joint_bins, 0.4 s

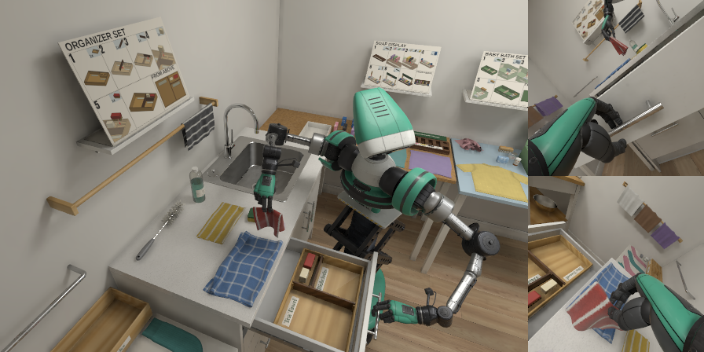R joints 112 52 -84 101 93 -67 14, 544 -127 332, 3 2 -100, 79 61 3, 0, tips 17 41 123, 24 57 125, 6 56 125, -10 43 56, -22 42 51. L joints -35 57 24 100 141 -54 -99, 381 357 35, 35 -45 -82, -50 65 -57, 25, tips 15 -27 124, 24 -67 125, 6 -67 125, -10 -40 66, -21 -39 60. Torso joints 230. Base. Camera 1133 580 1164, -50 -63 -59, -79 62 1

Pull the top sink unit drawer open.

130 101 117 132 96 146 174 0 128 128 128 128 128 128 128 128 128 128 128 128 128 128 128 120 127 139 132 128 125 132 68 128 128 128 128 128 128 128 128 128 128 128 128 128 128 128 127 128 128 128
